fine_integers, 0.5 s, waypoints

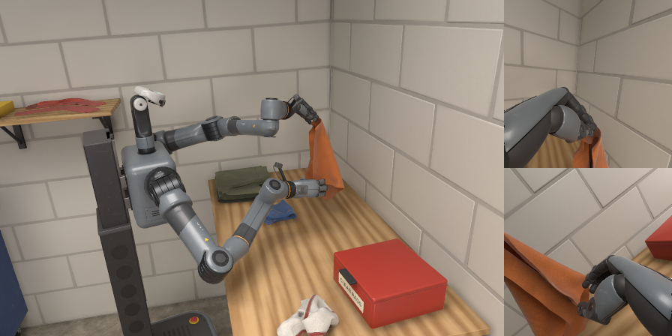R 640 -214 214, 72 65 -26, 67 -74 0, 26, tips 17 25 123, 25 68 125, 6 68 125, -14 68 121. L 670 -158 455, 77 -14 -62, -43 -83 -35, 0, tips 14 -42 124, 23 -45 123, 6 -53 126, -13 -48 121. Base. Camera -79 -1425 844, 33 87 -37, 92 -38 -6
64041,-21442,21358,-20548,-7915,-15702,2621,1702,2531,12334,2541,6779,12482,560,6827,12463,-1449,6832,12102,66955,-15786,45532,-25873,8522,-13065,0,1352,-4237,12368,2332,-4520,12309,560,-5348,12591,-1261,-4756,12090,0,0,0

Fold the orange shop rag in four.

63890,-21812,21358,-20098,-8325,-15515,2592,1713,2527,12331,2513,6788,12480,560,6833,12460,-1423,6840,12098,66925,-15769,45528,-25869,8505,-13060,0,2314,-8321,9990,2195,-2564,11159,560,-3758,11772,-1305,-4745,12091,-2,0,8
